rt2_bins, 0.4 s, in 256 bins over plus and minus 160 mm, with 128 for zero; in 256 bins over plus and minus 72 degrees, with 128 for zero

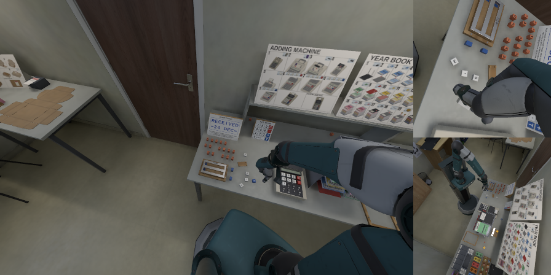R 369 136 219, 13 -53 -84, 10 85 -52, 0, tips 54 50 115, 20 48 121, 5 37 105. Base. Camera -3 218 850, 46 36 -81, 62 -79 0

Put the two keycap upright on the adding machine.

0 132 119 123 130 129 111 255 128 128 128 128 128 128 128 128 128 128 128 128
